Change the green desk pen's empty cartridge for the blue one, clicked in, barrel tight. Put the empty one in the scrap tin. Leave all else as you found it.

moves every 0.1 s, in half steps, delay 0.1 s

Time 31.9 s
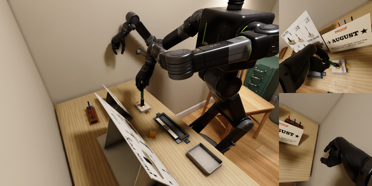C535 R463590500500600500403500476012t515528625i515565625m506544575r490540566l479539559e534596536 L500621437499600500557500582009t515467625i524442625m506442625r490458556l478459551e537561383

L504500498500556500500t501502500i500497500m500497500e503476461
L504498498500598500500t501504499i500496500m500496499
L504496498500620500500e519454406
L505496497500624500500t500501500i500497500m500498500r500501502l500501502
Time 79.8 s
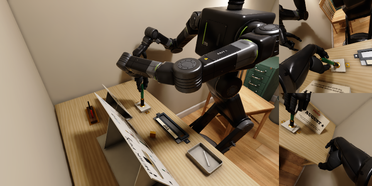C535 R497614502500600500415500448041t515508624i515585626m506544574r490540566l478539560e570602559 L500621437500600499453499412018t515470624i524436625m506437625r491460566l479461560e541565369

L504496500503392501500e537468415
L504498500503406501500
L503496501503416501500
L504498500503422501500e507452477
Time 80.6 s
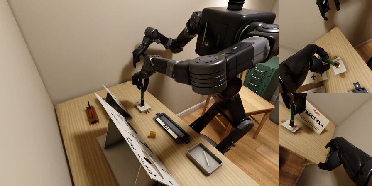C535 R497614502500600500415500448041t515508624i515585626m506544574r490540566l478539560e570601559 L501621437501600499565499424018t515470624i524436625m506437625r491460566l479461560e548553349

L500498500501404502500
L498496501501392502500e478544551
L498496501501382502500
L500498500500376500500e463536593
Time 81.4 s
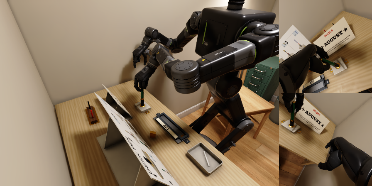C535 R497615502500600500415500448041t515508624i515585626m506544574r490540566l478539560e570601559 L501621437500600501581499559018t515470624i524436625m506437625r491460566l479461560e541568372

L501498497497378499500e476466598
L501498497499408498500t500495500i500504500m500505500e484466572
L501496497499452498500t500495500i500504500m500505500
Lt501500500i500504501m500501500
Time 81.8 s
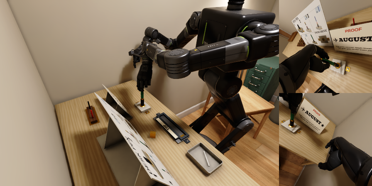C535 R497614502500600500415500448041t515508624i515585626m506544574r490540566l478539560e570602559 L500621437499600500524500597010t514466625i524440625m507441626r491460566l479461560e536563390

L504498498500498500500i500505500m500500499
Lt501497499i500502500m500502499
Lt501490497i499502498m499505498l500500499
L502498499500514500500t501487496i499503498m499506498r500500497l501500497
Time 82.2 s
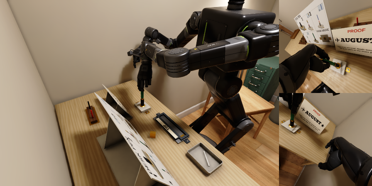C535 R497614502500600500415500448041t515508624i515585626m506544574r490540566l478539560e570602559 L501621437499600500521500598009t515466625i524443626m507442626r491460566l479461560e536562391

L502498499500556500500t501487496i499504498m499506498
L503498496500598500500i499505499
L503498496500618500500i499505498m500507497r500500497l501500497
L503498496500624500500t500487496i498506498
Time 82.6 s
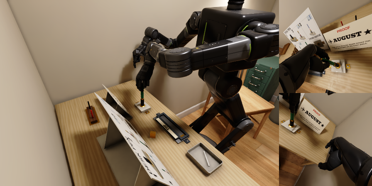C535 R497614502500600500415500448041t515508624i515585626m506544574r490540566l478539560e570602559 L501621437500600500560500580006t516464624i524443625m506443626r491460563l479461557e536560385

L503498496500624500500t500485496m500508497r499500497
L504498498500624500500t500484495i498506498r499500497l500500498
L501498497502624499500t499485495i499507498l500500498
L503498496502622499500m500508496r500499498e538468413
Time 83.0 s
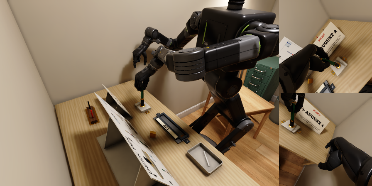C535 R497614502500600500415500448041t515508624i515585626m506544574r490540566l478539560e570602559 L501621437500600499600500510006t516464625i523443625m506443626r490460559l479461554e540553366

L503498496502614499500r500499498l500499498
L504498498502608499500e522450458
L502498499502590499500
L502498499502570499500i498507497m500510495r500498499l500499499
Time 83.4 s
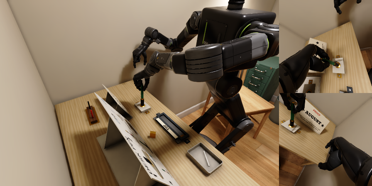C535 R497614502500600500415500448041t515508624i515585626m506544574r490540566l478539560e570601559 L501621437501600499579499439006t515463624i524443626m506442626r490460557l479460552e545546353

L502498499502558499500
L501498497502554499500
L501498497501556502500e503532492
L501498497501560502500e509580482
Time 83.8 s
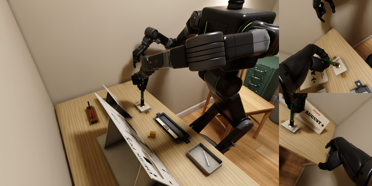C535 R497615502500600500415500448041t515508624i515585626m506544574r490540566l478539560e571601559 L501621437501600499549499413006t514464625i524444625m507442626r490458556l478459551e545539354

L501498497500566500500e509608491
L501496497502570499500e502600513
L501498497500586500500e491584540
L501498497500604500500
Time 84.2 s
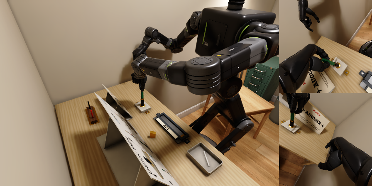C535 R497614502500600500415500448041t515508624i515585626m506544574r490540566l478539560e570601559 L501621437500600500507500400006t514464625i524444625m507442626r490458556l478459551e547556353

L501498497500620500500
L502498499500624500500
L502498499500626500500e456488630
L502498499498624501500
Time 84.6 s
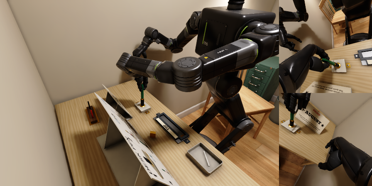C535 R497615502500600500415500448041t515508624i515585626m506544574r490540566l478539560e570601559 L501621437500600501434501425006t514464625i524444625m507442625r490458556l478459551e540564369

L502498499498624501500t500485495i499505498r499499499l500499500
L502496499496624502500t500486495m499509496
L502496499496594502500t500494498i499502499m499504498r500499500
L504496498496548502500t500500499i500499500m500499500r501501500l500501500
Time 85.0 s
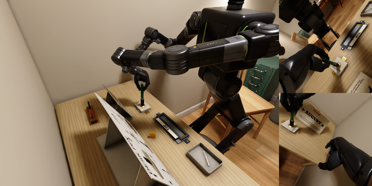C535 R497615502500600500415500448041t515508624i515585626m506544574r490540566l478539560e570602559 L500621437501600501400501496006t514464625i524444625m507443625r490457556l478458551e536561393

L503498496t500501500i500499500
Lt499501500i500498500m501497500r500501500e498490505
L501498497498468501500t499501500i500498500m500497500
L501498497498422501500t499503500i500496500m500495500
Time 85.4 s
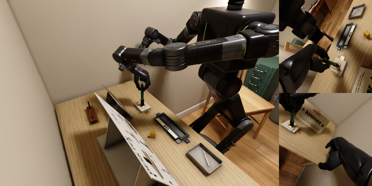C535 R497614502500600500415500448041t515508624i515585626m506544574r490540566l478539560e570602559 L501621437500600500400500507011t515467625i524442625m507441625r490458556l478459551e535559398

L502498495501388502500t500504499i500496500r500502503l501502502e508514392
L504498494501378502500i500496500r500501506l501501505
L504498494501374502500t501501500r500501505
L503498496502374499500r499499505l500500503e538514373
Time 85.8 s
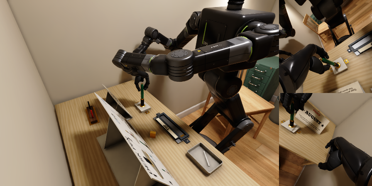C535 R497614502500600500415500448041t515508624i515585626m506544574r490540566l478539560e570602559 L501621437500600499420499440019t515471624i524437625m507436625r490460560l478461554e537561381

L502496499503374501500r500499504l500501504
L504496500503378501500
L504498500503392501500r500500502e537468415
L504498498501406502500l501500501
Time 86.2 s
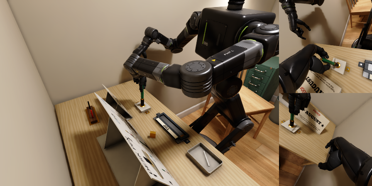C535 R497614502500600500415500448041t515508624i515585626m506544574r490540566l478539560e570602559 L501621437501600499490499401019t515470625i524437625m507436625r490459565l478461558e544562359

L502498499501418502500r500501501
L503498501501426502500e506446479
L504498500503430501500
L504496500503432501500
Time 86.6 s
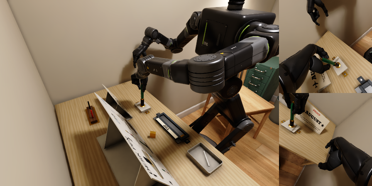C535 R497615502500600500415500448041t515508624i515585626m506544574r490540566l478539560e570602559 L501621437500600499543499410019t515470625i524437625m507436625r490460566l479461559e547553350

L504498500502432499500
L502498499500424500500
L502498499500410500500e490530520
L500496500501398502500
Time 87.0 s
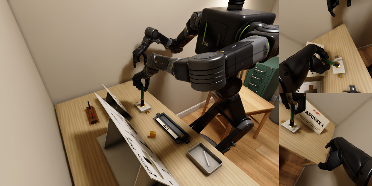C535 R497614502500600500415500448041t515508624i515585626m506544574r490540566l478539560e570602559 L501621437501600500580499440019t515470625i524437625m507436625r490460566l479461559e547552350

L498496501501388502500
L500498500500380500500e465542584
L500498500500374500500
L500498500498374501500e467538610
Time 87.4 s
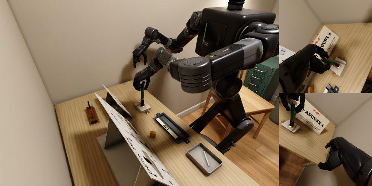C535 R497614502500600500415500448041t515508624i515585626m506544574r490540566l478539560e570602559 L501621437500600501599500510019t515470625i524437625m507436625r490460566l479461559e543559360

L502500499497374499500e472528611
L504500498497374499500t500495500i500503501m499504500e476514612
L504500498499374498500t500494500i500504501m499505500e484506604
L504498498499390498500t500494500i500505500m500505500e485482587
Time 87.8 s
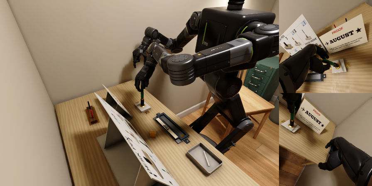C535 R497614502500600500415500448041t515508624i515585626m506544574r490540566l478539560e570602559 L500621437499600501559500581015t515468625i524438626m506438625r490460566l479461559e538565380

L504498498499430498500i500507500m500505500
Lt500500499i500507500m500505500
Li500507499m500501499
L502498499t501493498i499503498m500502498
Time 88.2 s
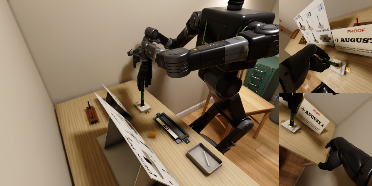C535 R497614502500600500415500448041t515508624i515585626m506544574r490540566l478539560e570602559 L501621437499600500521500598009t514467625i525444627m506443626r490460566l479461559e536563391

Lt502486497i498503498m500504498r500500498l500499499
L503498501500534500500t501488498i498501499m500503499r500500497l500500497e497484486
L502498499500578500500i499504499m500504499
L503498496500612500500t501490497i499507498m500505498r500500497l501500497
